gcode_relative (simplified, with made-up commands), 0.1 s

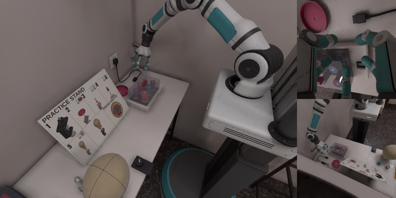R 664 -235 154, 13 27 -95, -89 -39 -23, 61, tips 0 -38 146, 36 -12 146, 23 31 146, -22 31 146, -36 -12 147. Base. Camera 204 607 772, 30 -65 -70, -90 -44 3

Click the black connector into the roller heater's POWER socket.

G91 G1 X5.4 Y-6.7 Z-10.6 A1.0 B1.1 C-3.4 S60.8
